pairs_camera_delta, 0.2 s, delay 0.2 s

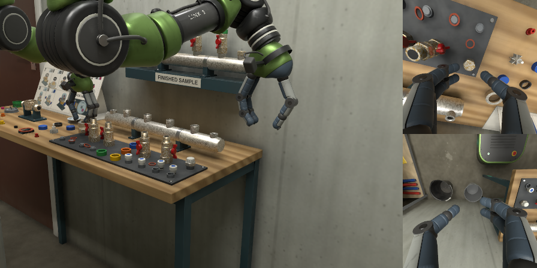R 128 -30 773, -4 96 27, -84 -18 51, 37, tips 0 -28 146, 12 27 147, -12 27 147. L -403 -59 1286, -3 96 27, -89 -15 43, 38, tips 0 28 146, 12 -27 147, -12 -27 147. Base. Camera 375, 3 -96 -28

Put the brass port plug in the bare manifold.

R: position x=+0 y=+0 z=+0 rotation rx=-0.1 ry=+0.0 rz=+0.0 thumb thumb_x=+0 thumb_y=+0 thumb_z=+0 index index_x=+0 index_y=+0 index_z=+0 middle middle_x=+0 middle_y=+0 middle_z=+0 | L: position x=-2 y=+38 z=+10 rotation rx=-0.1 ry=+0.0 rz=+0.1 grip=+1 thumb thumb_x=+0 thumb_y=+0 thumb_z=+0 index index_x=+0 index_y=-1 index_z=+0 middle middle_x=+0 middle_y=-1 middle_z=+0 | base forward=+0 left=+0 turn_left=+0.0
